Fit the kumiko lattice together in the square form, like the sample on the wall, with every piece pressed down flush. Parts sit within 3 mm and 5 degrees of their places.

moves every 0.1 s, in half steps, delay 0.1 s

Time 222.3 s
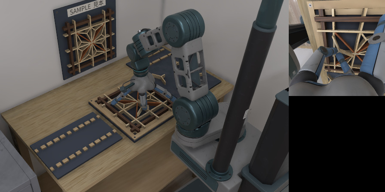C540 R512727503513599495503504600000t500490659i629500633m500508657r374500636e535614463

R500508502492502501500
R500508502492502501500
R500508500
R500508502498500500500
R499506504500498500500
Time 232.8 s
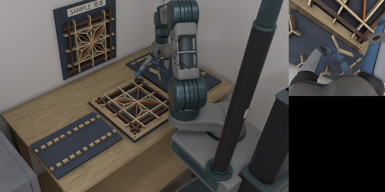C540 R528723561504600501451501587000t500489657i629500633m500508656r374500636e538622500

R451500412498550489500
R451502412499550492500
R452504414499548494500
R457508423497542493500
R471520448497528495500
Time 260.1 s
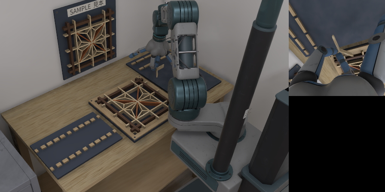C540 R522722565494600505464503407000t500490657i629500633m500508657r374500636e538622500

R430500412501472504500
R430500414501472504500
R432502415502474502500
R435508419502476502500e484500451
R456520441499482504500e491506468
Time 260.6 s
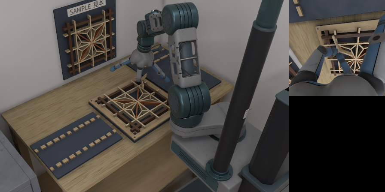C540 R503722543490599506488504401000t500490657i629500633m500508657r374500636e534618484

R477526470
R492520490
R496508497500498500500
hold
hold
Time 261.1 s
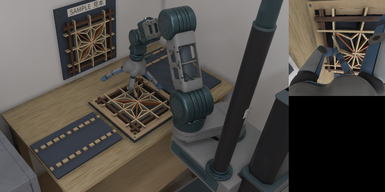C540 R496727534488599504497504400000t500490657i629500633m500508657r374500636e532619480

hold
R500502502
R500506502498502500500
R500510502
R500510502
R502508500500498500500
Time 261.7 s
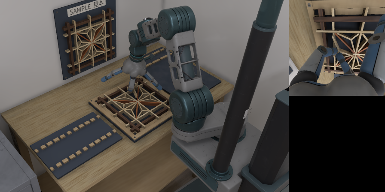C540 R496728534488599504496503400000t500490657i629500633m500508657r374500636e532620481

R503506494
R504504491500496500500
R502500488500494500500
R501502492
R500506498
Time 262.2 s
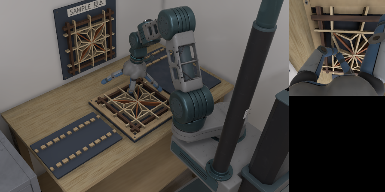C540 R497729533488599503499503400000t500490657i629500633m500508657r374500636e532620481

R502506502500502500500
R503502505498506500500
R501502506497506495500
R497504506496504489500
R495506503494500487500
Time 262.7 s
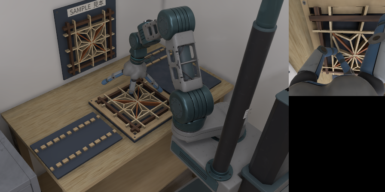C540 R497730533489599502497502400000t500490657i629500633m500508657r374500636e531621482

R494504501496500487500
R496504499497500491500
R498502500499500496500
hold
hold
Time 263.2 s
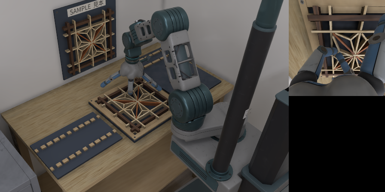C540 R496732533498600499497499400000t500490657i629500633m500508657r374500636e527623485

hold
Rt500492501m500506500
Rt500489501
Rt500491499m500506500
Rt500488501m500504501
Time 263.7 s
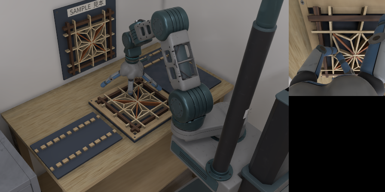C540 R496732533498600499497499400006t500486657i629500633m500511657r374500636e527623485

Rt500492502m500501501
R500500500t500499503m500499500
Rt500508502
hold
Rt500509501m500499500
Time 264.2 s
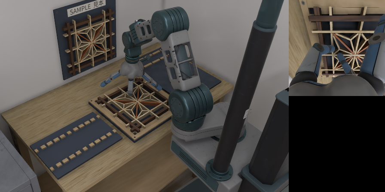C540 R496731534498600500496500400015t500479659i629500633m500514657r374500636e527623485

Rt500510499
Rt500507498
Rt500501496
Rt500491500
Rt500494500
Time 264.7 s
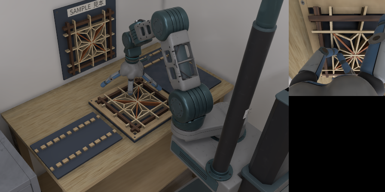C540 R496732533498600499497499400002t500492657i629500633m500513657r374500636e527623485

Rt500496501
R506496501t500498501
R514494500500500498500t500497501
R521494498t500499501
R519498497500498498500t500501500m500501500
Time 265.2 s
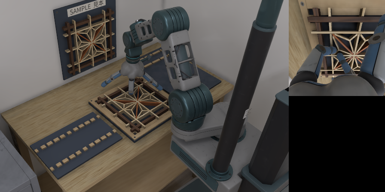C540 R498731533499600499497499400009t500485658i629500633m500513657r374500636e528622484

R513504498
R504508499t500502499
R500506500
hold
R500496500
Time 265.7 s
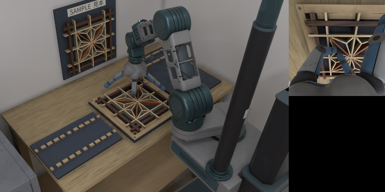C540 R500731533499600500497500400008t500486657i629500633m500514657r374500636e529622484

R500490500
R500490500
R500496500
hold
hold
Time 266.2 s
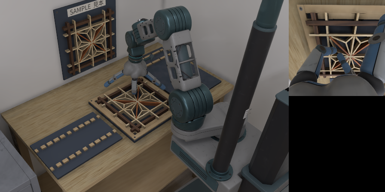C540 R500730533500600499497499400008t500486657i629500633m500514657r374500636e529621483

R508478501500504500500
R516460503500512500500
R536464504500532500500
R552480507500552500500
R557492508500564500500
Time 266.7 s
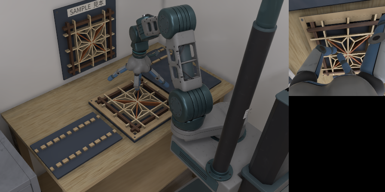C540 R505724534499600500481500402008t500486657i629500633m500514657r374500636e532619481

R558496506500566498500
R556498506498566498500
R555500508500566500500
R555502508500566500500
R555500508500566500500
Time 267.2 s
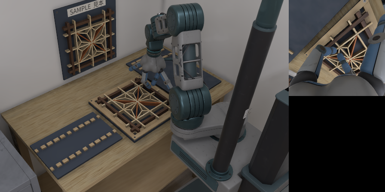C540 R520723535499600501428500431008t500486657i629500633m500514657r374500636e538616479

R556500506498566500500
R556500506498566500500
R555500508500566498500e516502499
R555500508500566498500
R556500506500566500500
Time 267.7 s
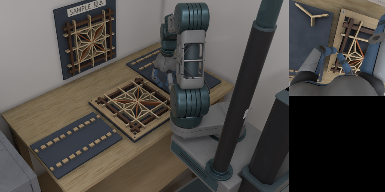C540 R535723537500600500401500485008t500486657i629500633m500514657r374500636e543615479

R555500508500566500500
R555500508498566500500
R556500506498566500500
R557500508500566500500
R555500508500566500500
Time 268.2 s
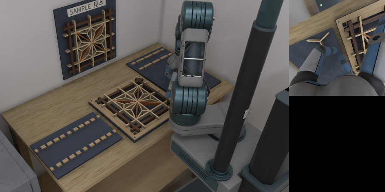C540 R550723539500600500411500545008t500486657i629500633m500514657r374500636e547614481

R556500506500566500500
R556502506500566500500
R554508507500564500500
R550514507498560500500
R536526504498544500500
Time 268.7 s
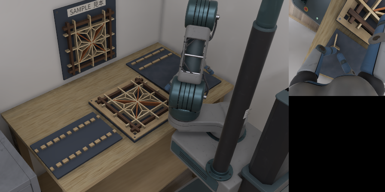C540 R565724540499600500453500588008t500486657i629500633m500514657r374500636e551614485

R520534502500526498500
R506524499
hold
R500500500500500500500
hold
hold
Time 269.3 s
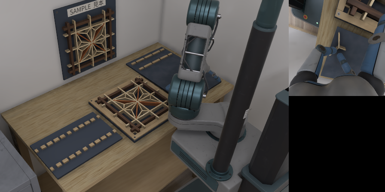C540 R568730541500600500468500595008t500486657i629500633m500514657r374500636e553615490

R500502500
R500506500
R500510500e502506498
R502510498502500500500
R500510498
R500510500
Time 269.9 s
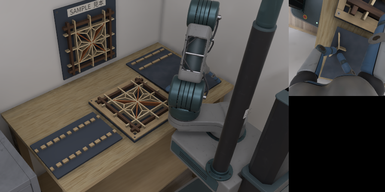C540 R569731541500600500468500595008t500486657i629500633m500514657r374500636e554616490

R500512500
R500512500
R500512500
R500510500
R500508500
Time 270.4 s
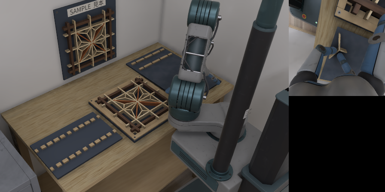C540 R569734541500600500468499595008t500486657i629500633m500514657r374500636e554617492

hold
R500502500
hold
hold
Rt500504500m500494499
hold
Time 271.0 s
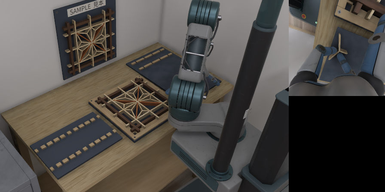C540 R569736541500600501468499595008t500487657i629500633m500514657r374500636e555618493

hold
Rt500502500m500496499
Rt500503500m500494498
Rt500505499m500491497
Rt500505498m500490495
Rt500506497m500488494
Rt500506496
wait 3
R500486500
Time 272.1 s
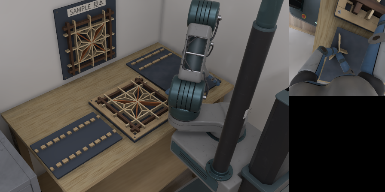C540 R569735541500600501468499595000t500489658i629500633m500508657r374500636e555618493

R500470500500496500500
R496454497500482500500
R489448494502466500500
R474456487502450502500
R459468479502440502500
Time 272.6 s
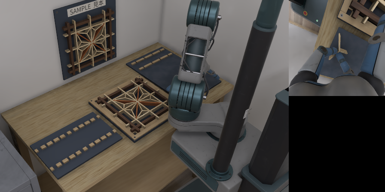C540 R568727540500600501457499590000t500489658i629500633m500508657r374500636e553615486

R451482477502434502500
R448490474502434502500
R446496474501434504500
R446498474501434504500
R446500474501436504500
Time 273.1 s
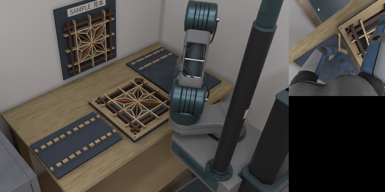C540 R555722534496600502414496550000t500489658i629500633m500508657r374500636e549612476

R446500472499436504500
R446500474499434504500
R448500474499434504500
R448500474499436504500
R446500474499436504500
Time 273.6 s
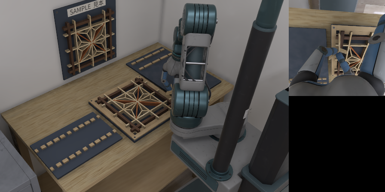C540 R540722527493600499401492492000t500489658i629500633m500508657r374500636e547612471

R446500474497434504500e494508491
R446500474497434504500
R446502472497436504500
R445502476497436504500
R448504474497436504500
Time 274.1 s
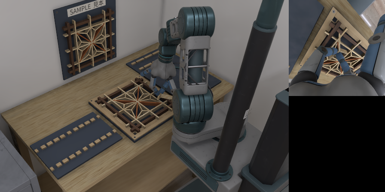C540 R526722520492599492423489437000t500489658i629500633m500508657r374500636e544613469

R450508475497440504500
R463520481498458502500
R477530490500476500500
R491522496
R498508500500498502500
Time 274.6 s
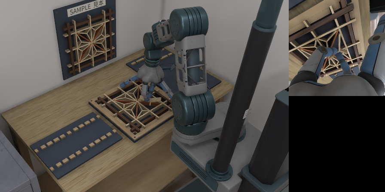C540 R515726514495599487458487410000t500489658i629500633m500508657r374500636e539615472

hold
hold
hold
R500502498
R498506498500502500500
